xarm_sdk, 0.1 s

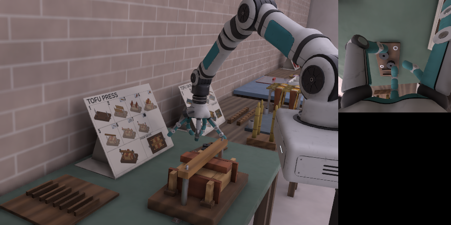R 427 -523 78, -1 2 -100, 20 -98 -2, 44, tips 0 -36 138, 112 -36 129, 16 22 133, -16 21 133, -113 -37 129. Base. Camera 272 896 563, 19 -95 -26, -98 -21 7
arm.set_servo_cartesian([426.6, -523.4, 78.0, -179.1, 0.2, 11.4])
arm.set_gripper_position(237)
arm.move_thumb(0.0, -36.4, 138.3)
arm.move_index(112.5, -36.3, 129.0)
arm.move_middle(16.0, 22.0, 132.7)
arm.move_ring(-15.7, 21.5, 132.7)
arm.move_little(-112.6, -36.5, 129.3)
base.move(0.0, 0.0, 0.0)

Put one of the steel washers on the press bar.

arm.set_servo_cartesian([427.7, -527.3, 48.0, -179.8, 0.1, 13.1])
arm.set_gripper_position(147)
arm.move_thumb(0.0, -26.4, 132.8)
arm.move_index(111.6, -36.3, 129.7)
arm.move_middle(11.7, 15.4, 132.8)
arm.move_ring(-11.4, 15.4, 132.6)
arm.move_little(-112.6, -36.5, 129.4)
base.move(0.1, 0.2, 0.0)
